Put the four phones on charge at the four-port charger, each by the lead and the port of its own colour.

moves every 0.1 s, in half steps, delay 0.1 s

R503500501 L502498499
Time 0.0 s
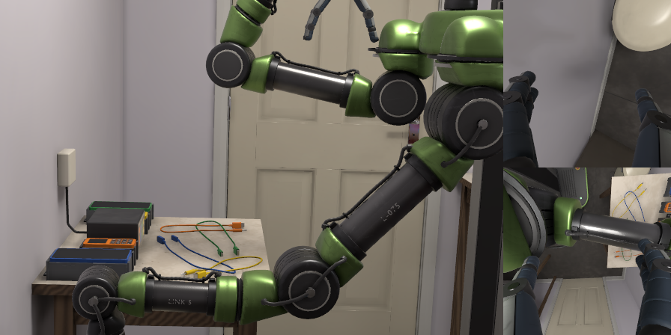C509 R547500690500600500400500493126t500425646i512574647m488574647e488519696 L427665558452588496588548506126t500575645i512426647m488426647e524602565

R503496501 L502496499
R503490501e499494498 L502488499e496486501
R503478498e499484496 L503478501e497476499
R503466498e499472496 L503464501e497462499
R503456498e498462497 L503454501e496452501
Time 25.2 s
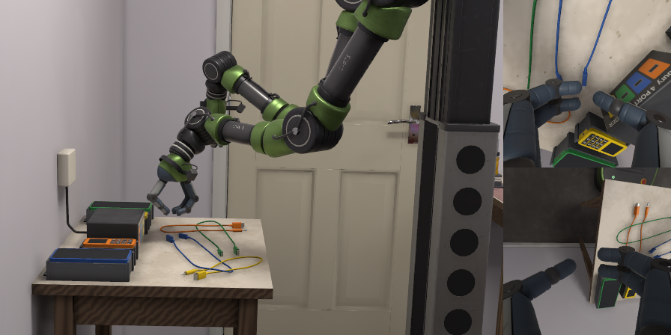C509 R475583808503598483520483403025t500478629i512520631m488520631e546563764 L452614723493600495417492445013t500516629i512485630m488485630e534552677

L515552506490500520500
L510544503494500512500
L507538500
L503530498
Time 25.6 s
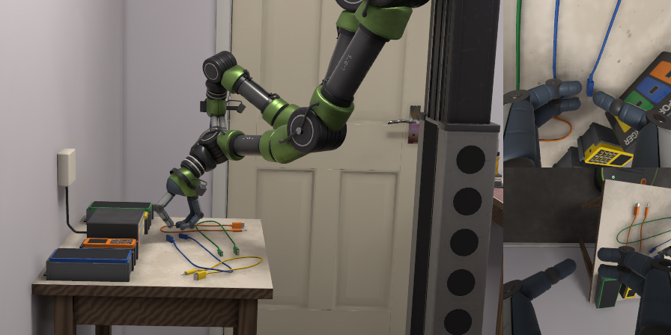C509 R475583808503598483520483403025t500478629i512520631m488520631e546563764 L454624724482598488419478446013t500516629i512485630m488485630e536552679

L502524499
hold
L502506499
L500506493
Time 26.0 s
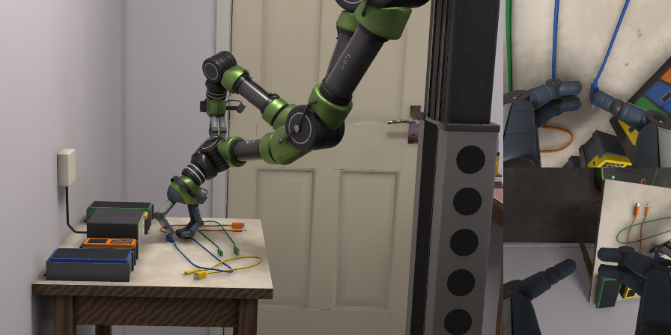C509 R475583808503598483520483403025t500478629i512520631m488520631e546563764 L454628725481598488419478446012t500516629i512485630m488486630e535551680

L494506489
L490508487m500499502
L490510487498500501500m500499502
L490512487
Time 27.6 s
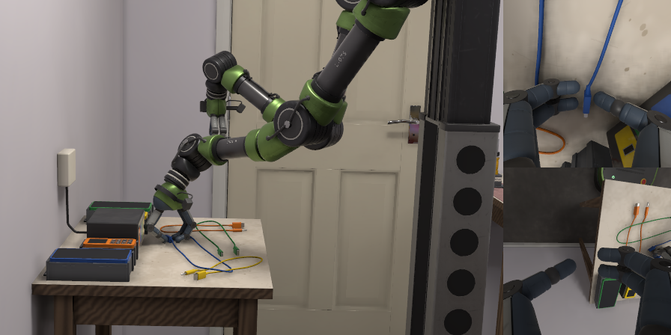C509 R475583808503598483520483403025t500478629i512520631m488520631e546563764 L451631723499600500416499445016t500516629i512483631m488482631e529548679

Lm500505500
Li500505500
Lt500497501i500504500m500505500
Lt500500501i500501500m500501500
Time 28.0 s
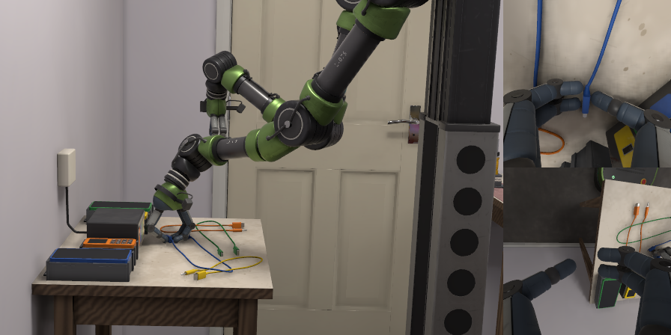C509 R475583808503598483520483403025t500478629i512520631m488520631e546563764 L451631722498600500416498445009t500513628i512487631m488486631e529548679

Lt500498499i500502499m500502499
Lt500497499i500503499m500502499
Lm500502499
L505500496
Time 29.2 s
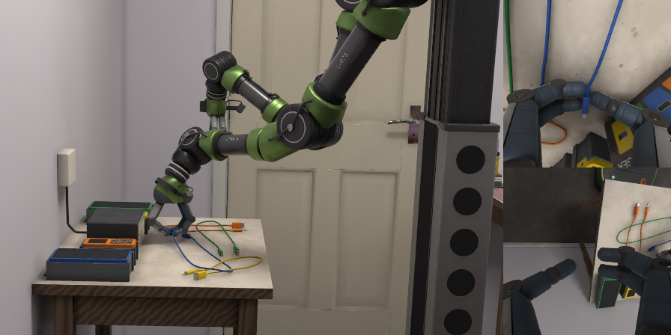C509 R475583808503598483520483403025t500478629i512520631m488520631e546563764 L451626722498600499416498445004t500511628i512490630m488489630e530550677

hold
hold
L504498495504494495500
L507498490509486488500
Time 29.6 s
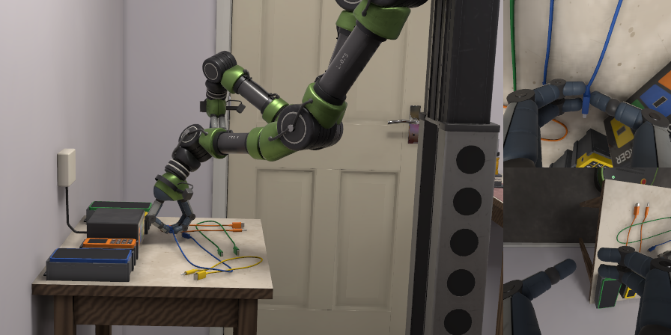C509 R475583808503598483520483403025t500478629i512520631m488520631e546563764 L451625722499600499416499445004t500511628i512490630m488489630e531550677

L511498484516474481500
L514498482523466473500
L517500480527460470500
L518500477530458470500
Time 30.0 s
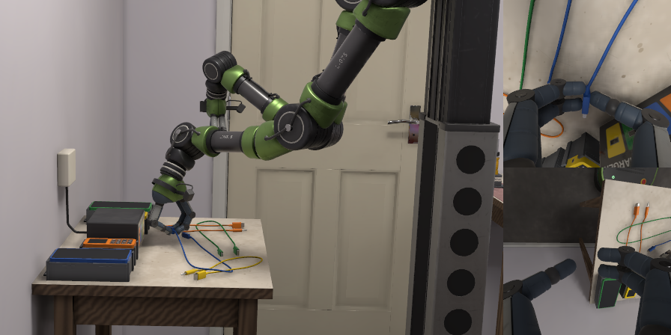C509 R475583808503598483520483403025t500478629i512520631m488520631e546563764 L453625720510599510426514434004t500511628i512490630m488489630e529550675

L519502476531458472500
L519504476533458473500
L519508478537458475500
L517512480536460478500
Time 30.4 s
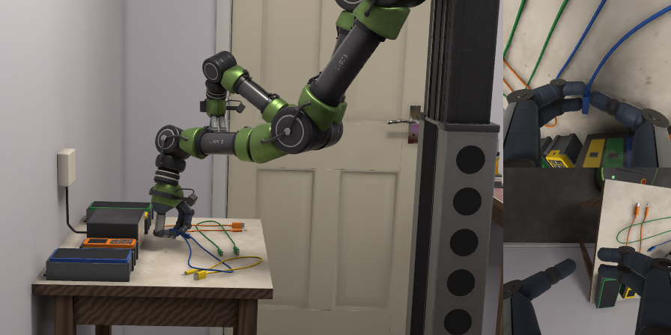C509 R475583808503598483520483403025t500478629i512520631m488520631e546563764 L456626717521593532449538423004t500511628i512490630m488489630e527551670

L512512486528470484500
L507512490517480490500
L502510496
L503510498t500497499
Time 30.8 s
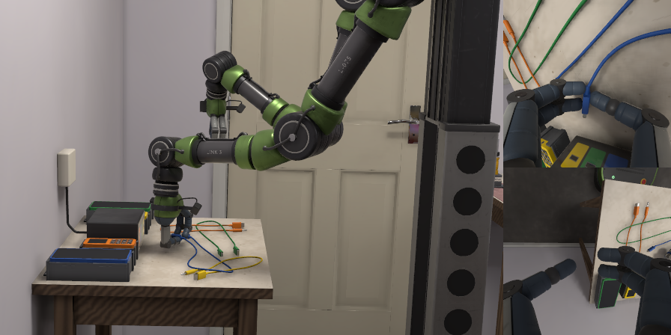C509 R475583808503598483520483403025t500478629i512520631m488520631e546563764 L458628716522584549467554423004t500511628i512490630m488489630e528553664

L502504499501500502500t500499499i500501499m500501499
Lt500503500i500498500m500499500
L502498496495500504500t500505501i500496500m500497500
L502498496489500506500t500506502i500495501m500496501
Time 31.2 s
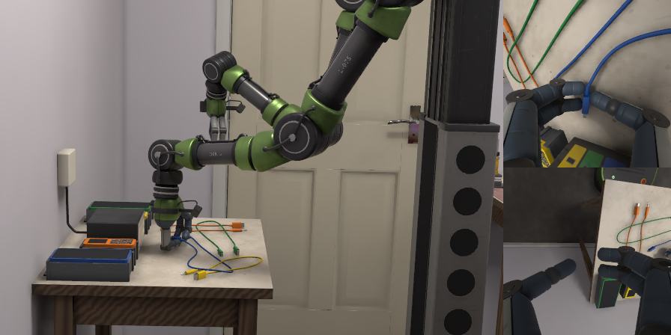C509 R475583808503598483520483403025t500478629i512520631m488520631e546563764 L458629716521584550467554423006t500512628i512489630m488488630e528553664

L502500496477500509500t500509501i500491501m500492501
L502502499468500514500
L502502499462500516500i500495500
L502504499460500517500t500504501
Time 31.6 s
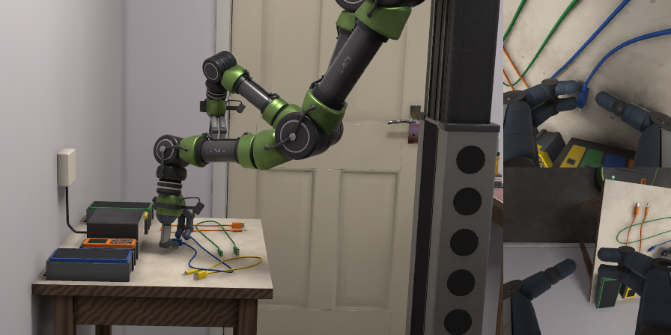C509 R475583808503598483520483403025t500478629i512520631m488520631e546563764 L458629715516591538464541416021t500519629i512481631m488481631e529553666

L500506497459500518500
L499508496459500518500t500503501
L499510496457500519500t500503501
L499512498459500518500
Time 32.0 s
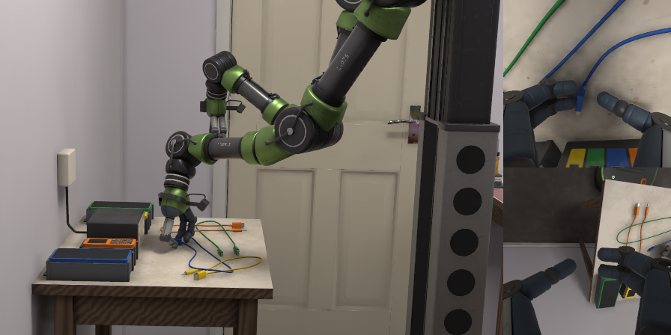C509 R475583808503598483520483403025t500478629i512520631m488520631e546563764 L457631714506599515461516409023t500520629i512480631m488480631e529551672

L500510500470500513500t500504502
hold
hold
hold
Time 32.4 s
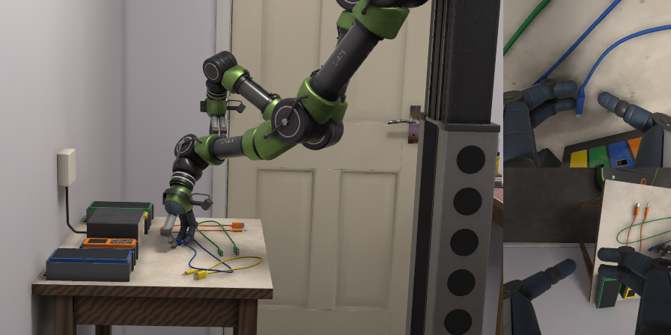C509 R475583808503598483520483403025t500478629i512520631m488520631e546563764 L457631714499600498461498408024t500522629i512480630m488480630e527547679

Lt500503502
hold
L503502498
L504498499t500503503
L506490501m500499500
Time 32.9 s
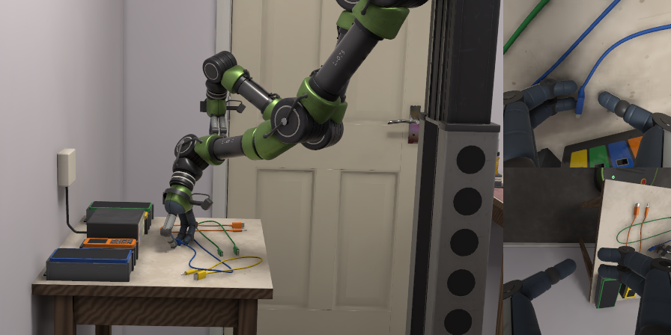C509 R475583808503598483520483403025t500478629i512520631m488520631e546563764 L457631715499600498461497408025t500522629i512480630m488480631e527547679

L508480504500500500500
L510478510492504503500t500494500i500505500m500505500
L510480517482508509500t500493498
R503498498 L510488520474512512500t500493498i500505500m500505500
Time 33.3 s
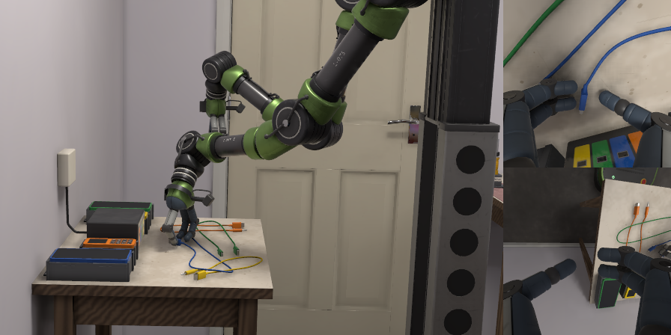C509 R475583808503598483520483403025t500478629i512520631m488520631e546563764 L458629716498600495460495408022t500521631i512482631m488481631e528548679

L509494518472512513500t500496498i500501500m500501500
L507500512480508510500t500495498i500503499m500502499
L504508505489504506500t500499499i500501499
L502510499t500500501i500501500m500501500
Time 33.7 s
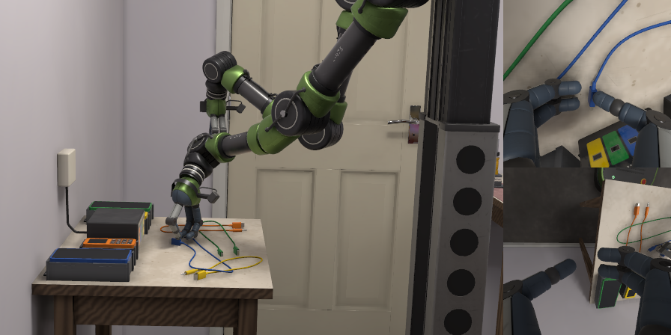C509 R475583808503598483520483403025t500478629i512520631m488520631e546563764 L459628719491598481455479413013t500515629i512485630m488485630e527544686

Lt500501501
L501506494
L500506490
L498508487t500502502
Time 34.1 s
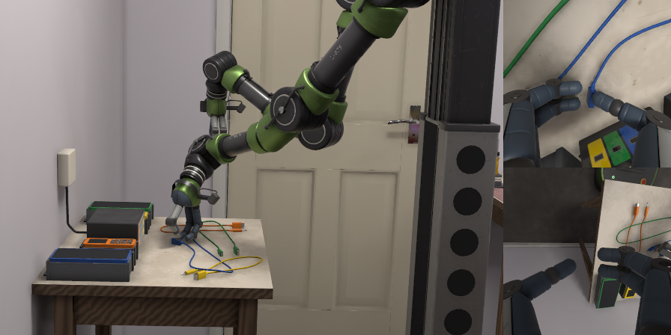C509 R475583808503598483520483403025t500478629i512520631m488520631e546563764 L458629719490598481455478413012t500514628i512486630m488485630e526542688

L496508485
L495510484t500502503
L497510482
L498510484
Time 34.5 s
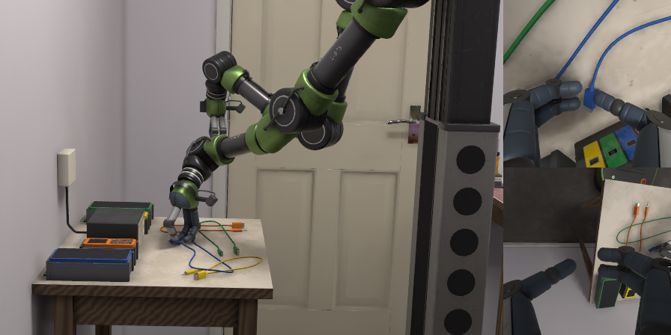C509 R475583808503598483520483403025t500478629i512520631m488520631e546563764 L457630716490598480455478413014t500517630i512486630m488485630e526542687

L498508487t500499500
L498508491506500495500t500499499
L501510494518500491500
L504512495531500485500t500499499
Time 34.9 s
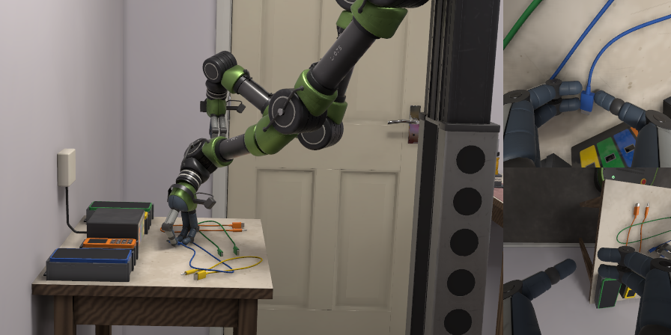C509 R475583808503598483520483403025t500478629i512520631m488520631e546563764 L457631715492598483455481413014t500517631i512486630m488486630e526543686

L503512498536500481500
L503510498528500484500t500501499i500496502m500497502
L503510498512500493500t500502500i500496501m500496501
L503512498500500500500m500497501
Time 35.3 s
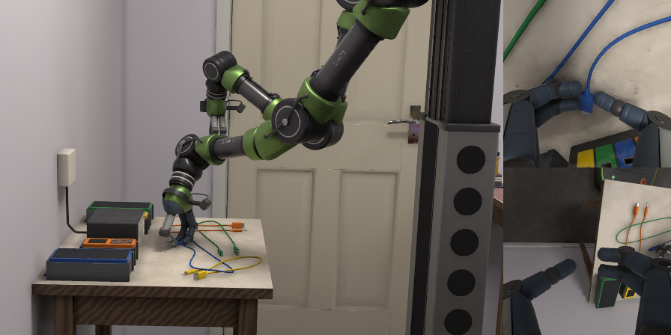C509 R475583808503599483520483403025t500478629i512520631m488520631e546563764 L457632715500600500454500411015t500516628i512485631m488484631e527547679

Lt500503502m500497501
Lt500498502i500504501m500499501
hold
Li500504501
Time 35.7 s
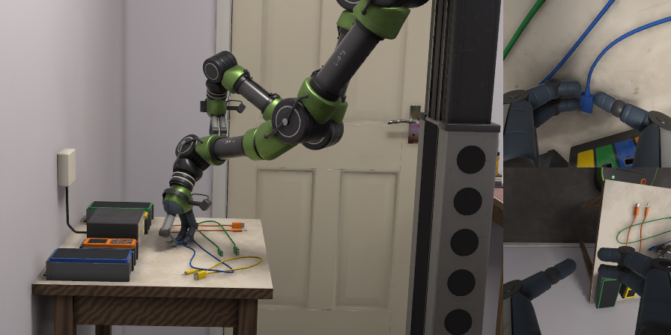C509 R475583808503598483520483403025t500478629i512520631m488520631e546563764 L457632715499600498454498411014t500516628i512486630m488484630e527547679

L505510496t500502501i500499500
Lt500500501i500499500m500502500
Lt500498499i500501499m500504499
L506506498
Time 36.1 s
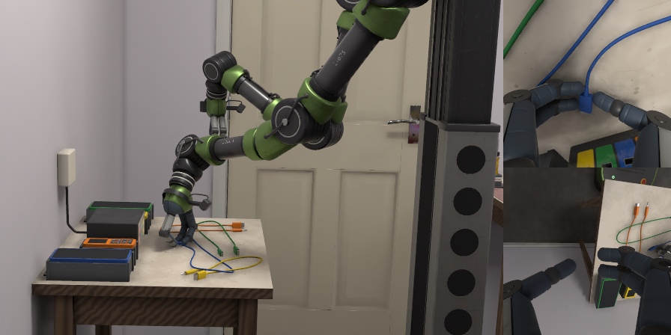C509 R475583808503598483520483403025t500478629i512520631m488520631e546563764 L456632715499600498454498411012t500515628i512487630m488484630e527547679

L505502496t500498500
L505494496m500502500
L505486496
L505476496
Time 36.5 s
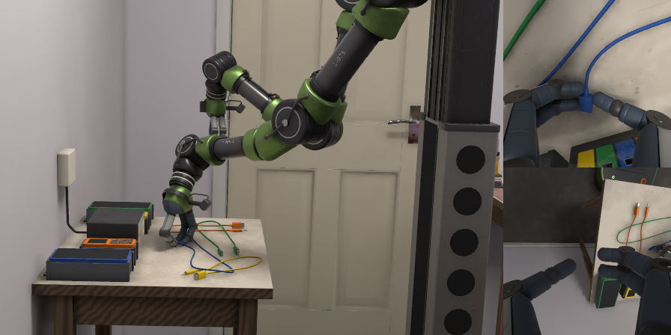C509 R475583808503598483520483403025t500478629i512520631m488520631e546563764 L457632715500600498454498411011t500515628i512488629m488485630e527548679

L503464498t500498499i500502500m500503499
L502468499
L503478498
Lt500497499
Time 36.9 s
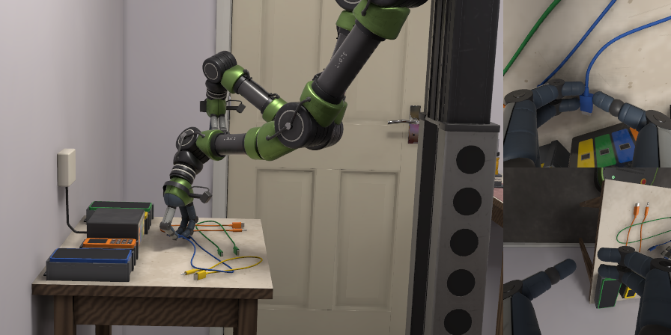C509 R475583808503598483520483403025t500478629i512520631m488520631e546563764 L457627715500600499454499411010t500515628i512489630m488485630e529549677

hold
hold
L500492497508496497500t500495498i500503499m500505499
L501486494514492492500t500489493i500508496m500510496
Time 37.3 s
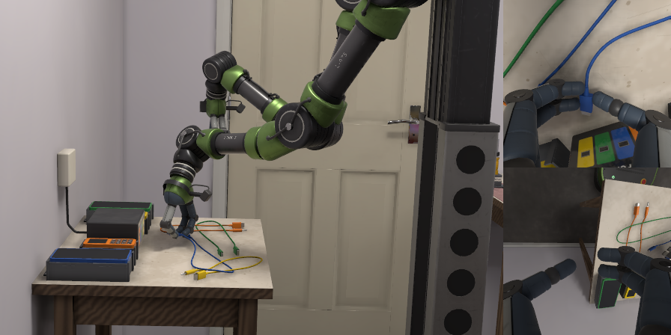C509 R475583808503598483520483403025t500478629i512520631m488520631e546563764 L457626715500600499454499411010t500514628i512489630m488485630e529549677

L503480490529482486500t500482487i500514492m500516492
L505478486543474481500t500480485i500516490m500517490
L507478482553468478500m500517490
L507478480558466477500t500485490m500517490
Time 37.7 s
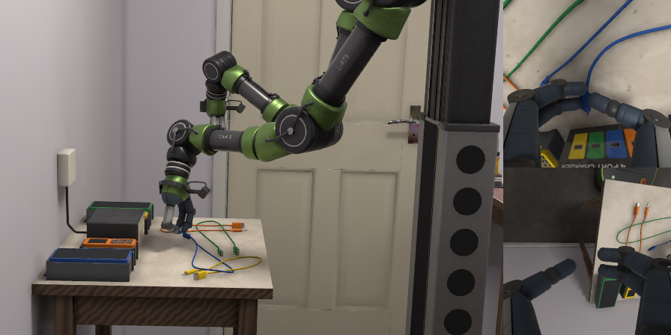C509 R475583808503598483520483403025t500478629i512520631m488520631e546563764 L457623714507598517465518408002t500507623i512491630m488486631e529551673

L506480478560466480500t500489494i500515491
L505482479561466482500t500490495i500514491m500516489
L500496480562466486500t500490496i500514492m500515490
L495508484559468489500t500491496i500513492
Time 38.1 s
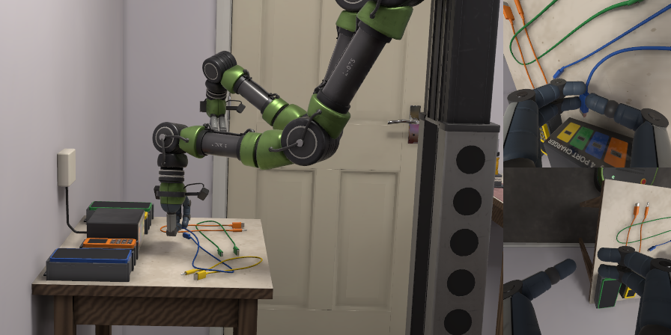C509 R475583808503598483520483403025t500478629i512520631m488520631e546563764 L458620712511585552487553416001t500507623i512490630m488486632e532556662

L492514489542478493500t500492497i500512493m500514491
L491512494t500493497m500513491
Lt500494498i500511494m500512492
Lt500495499i500510494
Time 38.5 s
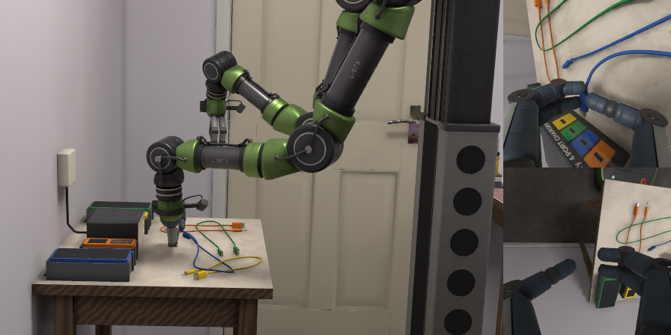C509 R475583808503598483520483403025t500478629i512520631m488520631e546563764 L457622711507570571499571430001t500507624i512490631m488486633e534558655

L502500499i500509495m500511493
Lt500496499
Lt500496499i500508495m500510493
Lt500497500m500510494
